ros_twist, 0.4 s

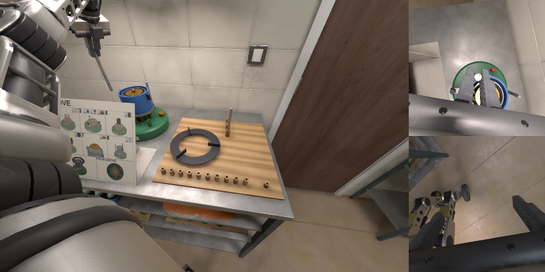R 250 -379 213, 0 0 -100, 0 -100 0, 110. L 390 732 377, -2 50 -87, 100 3 -1, 11. Base. Head 33 41. Camera 111 46 479, 63 41 -66, 54 -84 0

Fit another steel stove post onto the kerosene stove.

right_twist: {linear: {x: 0.000, y: 0.000, z: 0.000}, angular: {x: 0.00, y: 0.00, z: 0.00}}
right_gripper: {position: 0.110}
left_twist: {linear: {x: -0.004, y: 0.035, z: -0.215}, angular: {x: 0.00, y: -0.01, z: 0.02}}
left_gripper: {position: 0.006}
cmd_vel: {linear: {x: 0.000, y: 0.000}, angular: {z: 0.000}}
head: {pan: 0.00, tilt: 0.00}
